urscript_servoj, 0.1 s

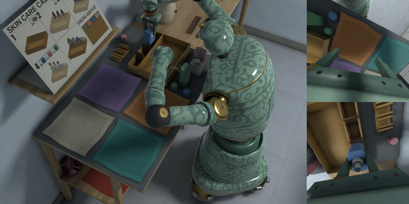R joints 131 41 -93 91 -118 124 -73, 588 -224 154, 0 1 -100, 99 -17 0, 43. L joints 148 45 -93 126 163 -115 119, 406 162 187, 0 0 -100, 0 100 0, 110. Torso joints 123. Base. Camera 120 1198 1481, 18 -58 -79, -95 -31 1
servoj([2.2887, 0.7182, -1.6258, 1.5852, -2.0514, 2.1602, -1.2684]) # right
rq_move(156) # right
servoj([2.5786, 0.7864, -1.6209, 2.2013, 2.8414, -1.9985, 2.0844]) # left
rq_move(0) # left
set_torso([0.123])
set_base([0.000, 0.000, 0.0000])

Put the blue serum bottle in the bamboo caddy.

servoj([2.2774, 0.7217, -1.6241, 1.5927, -2.0535, 2.1496, -1.2589]) # right
rq_move(170) # right
set_base([0.000, 0.000, 0.0002])
